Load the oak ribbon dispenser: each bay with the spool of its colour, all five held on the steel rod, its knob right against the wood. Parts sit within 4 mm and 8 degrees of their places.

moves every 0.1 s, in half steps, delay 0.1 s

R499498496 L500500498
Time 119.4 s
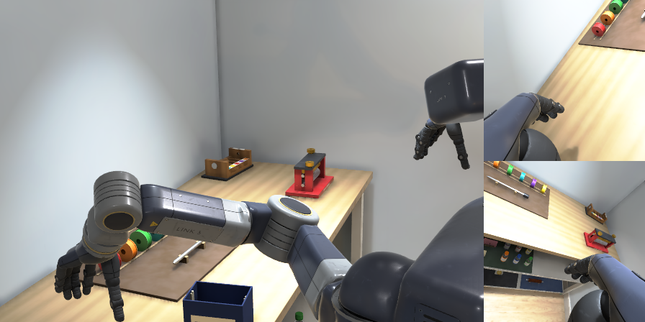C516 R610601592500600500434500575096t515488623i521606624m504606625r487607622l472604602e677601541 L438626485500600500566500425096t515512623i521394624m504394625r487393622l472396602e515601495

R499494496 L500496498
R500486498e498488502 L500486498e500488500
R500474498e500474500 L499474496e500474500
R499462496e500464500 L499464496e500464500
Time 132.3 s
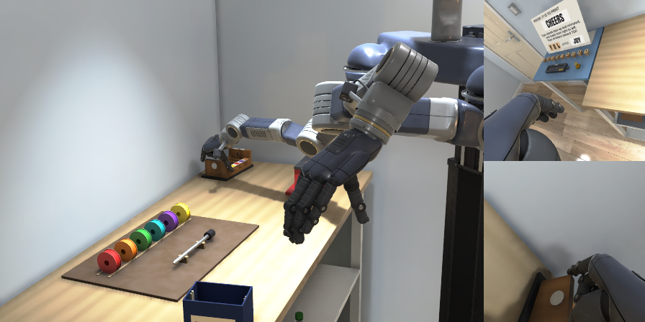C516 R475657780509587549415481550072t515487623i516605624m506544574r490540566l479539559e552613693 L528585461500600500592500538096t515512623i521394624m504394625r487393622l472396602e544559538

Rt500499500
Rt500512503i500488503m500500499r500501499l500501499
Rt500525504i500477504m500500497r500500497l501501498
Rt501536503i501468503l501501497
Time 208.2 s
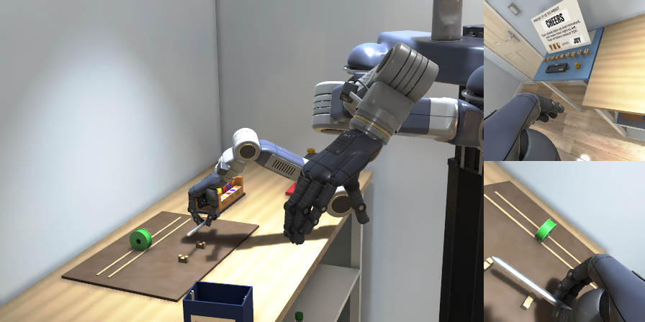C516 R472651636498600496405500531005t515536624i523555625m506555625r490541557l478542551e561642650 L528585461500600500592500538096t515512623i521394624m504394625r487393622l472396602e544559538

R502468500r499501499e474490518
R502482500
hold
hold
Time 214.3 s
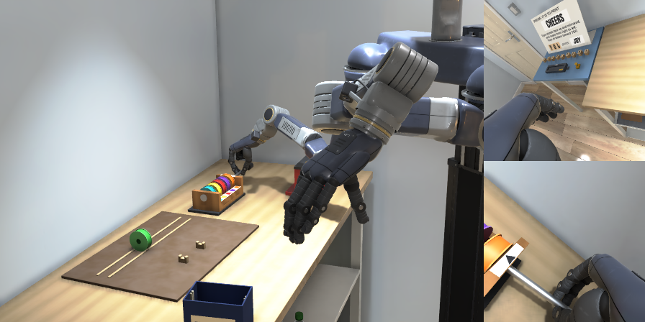C516 R495656757494599511409490541005t515536624i523555625m506555625r490543556l478542551e563629681 L528585461500600500592500538096t515512623i521394624m504394625r487393622l472396602e544559538

R484498460
R484498462
R487498467
R490498473
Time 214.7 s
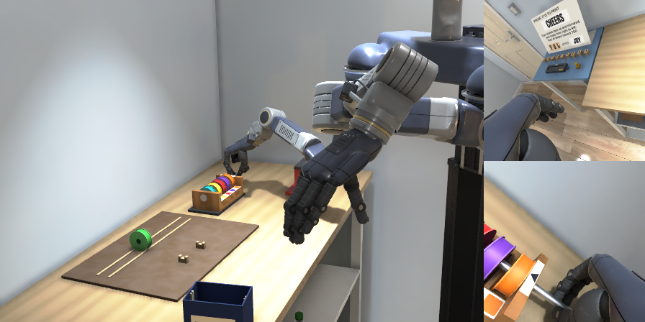C516 R491656748494599511409490541005t515536624i523555625m506555625r490543556l478542551e563632677 L528585461500600500592500538096t515512623i521394624m504394625r487393622l472396602e544559538

R493496481
R499496490
hold
hold
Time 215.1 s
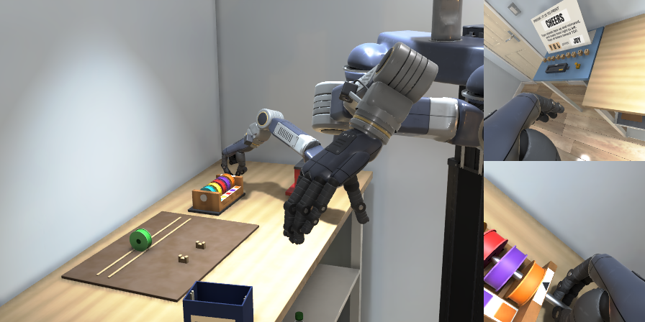C516 R490656745494599510409490541005t515536624i523555625m506555625r490543556l478542551e562633674 L528585461500600500592500538096t515512623i521394624m504394625r487393622l472396602e544559538

R502498500t502516494i499492497m499492496
Rt500506498i500497499m500497499
Rt500499500i500501500m500501500
Rt500498500i500503500m500502500
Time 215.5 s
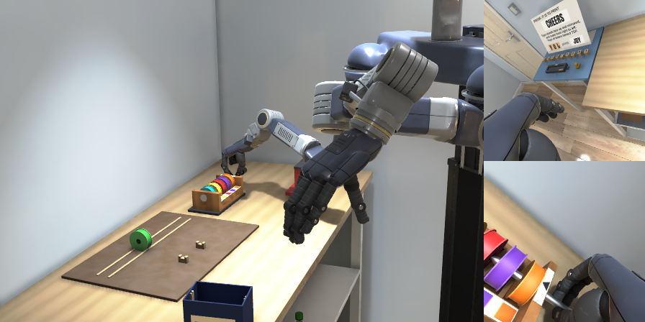C516 R490657745494599510409490541006t515535624i524555625m506556625r490543556l478542551e562633674 L528585461500600500592500538096t515512623i521394624m504394625r487393622l472396602e544559538

Rt500497500i500504500m500503500
Rt500496500i499504500m500505500
Rt500489500i500512500m500513500r500498503l500498504
Rt500488500i500514500m500515500r500497504l500499503
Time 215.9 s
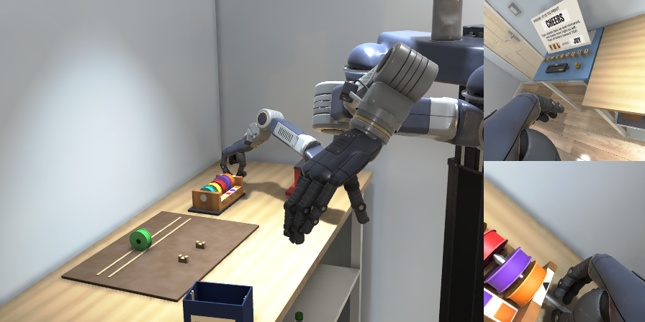C516 R490656745494599511409490541014t514531624i524560625m506560625r490543556l478542551e562633674 L528585461500600500592500538096t515512623i521394624m504394625r487393622l472396602e544559538

Rr500498506l501498506
Ri500506500l501499502
Rl500500502
Rr500500502l500500502
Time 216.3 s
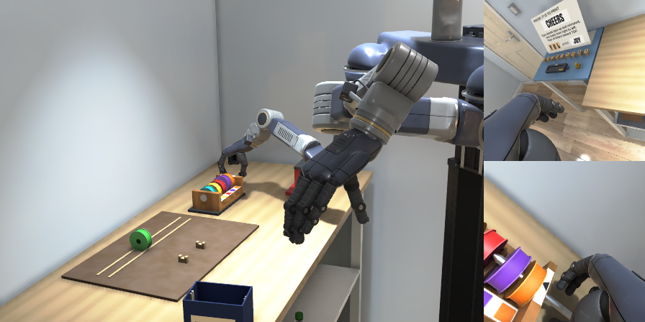C516 R490656745494599511409490541038t514520624i524573625m506574625r490540562l478540556e562633674 L528585461500600500592500538096t515512623i521394624m504394625r487393622l472396602e544559538

R504498499r500500502
R507500507498500502500t501500500r500500502
R511502519494500503500r500500502l500500502e506492515
R516504530491500505500r500500502
R522506539487500506500
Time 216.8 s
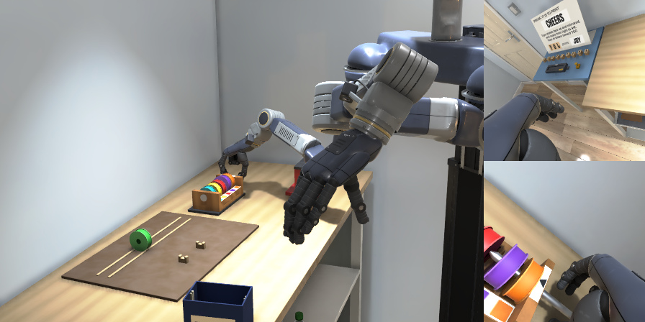C516 R490657747493599509409490541039t515520624i524573625m506574625r490540565l478540558e563632676 L528585461500600500592500538096t515512623i521394624m504394625r487393622l472396602e544559538

R525506547483500507500l501499501
R527506549481500509500
R524506543483500509500
R521504535487500508500
